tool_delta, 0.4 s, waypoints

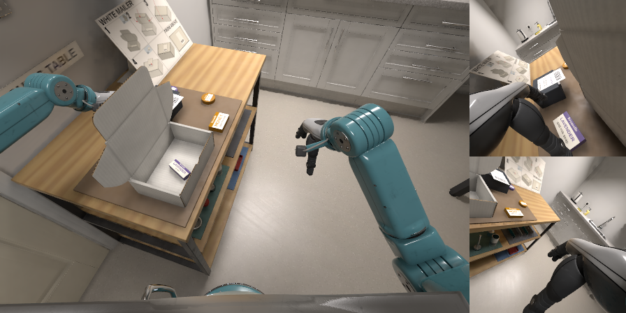R 185 454 342, 0 100 0, -2 0 100, 96, tips 15 -12 123, 21 106 124, 4 106 125. L -332 486 483, 16 99 -4, -17 -1 -99, 96, tips 15 12 123, 21 -106 124, 4 -106 125. Base. Camera 1408, 0 81 58, 100 0 0

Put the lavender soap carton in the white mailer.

R500500500 L497494544501500500500t501501499i500501500m500499500
